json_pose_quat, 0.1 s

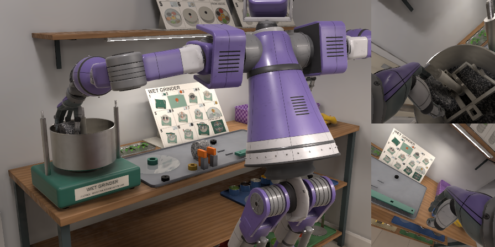R 378 -423 292, 0 0 -100, 99 15 0, 16, tips 15 31 124, 23 62 126, 7 62 125, -10 40 66. L 317 603 222, -4 13 -99, -96 -28 0, 79, tips 16 -1 124, 21 -94 126, 4 -95 126, -13 -93 121. Base. Camera -1098 742 610, 90 -36 -26, -37 -93 0
{"right": {"position": [0.378, -0.423, 0.292], "rotation": [0.000, 0.654, 0.757, -0.002], "gripper": 0.016, "thumb": [0.015, 0.031, 0.124], "index": [0.023, 0.062, 0.126], "middle": [0.007, 0.062, 0.125], "ring": [-0.010, 0.040, 0.066]}, "left": {"position": [0.317, 0.603, 0.222], "rotation": [0.040, -0.799, 0.598, 0.056], "gripper": 0.079, "thumb": [0.016, -0.001, 0.124], "index": [0.021, -0.094, 0.126], "middle": [0.004, -0.095, 0.126], "ring": [-0.013, -0.093, 0.121]}, "base": [0.000, 0.000, 0.000]}

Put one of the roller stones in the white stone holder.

{"right": {"rotation": [0.001, 0.653, 0.758, -0.002]}, "left": {"position": [0.317, 0.602, 0.225], "rotation": [0.041, -0.799, 0.597, 0.056], "gripper": 0.064, "thumb": [0.015, -0.037, 0.120], "index": [0.020, -0.074, 0.126], "middle": [0.004, -0.085, 0.125], "ring": [-0.013, -0.087, 0.121]}}
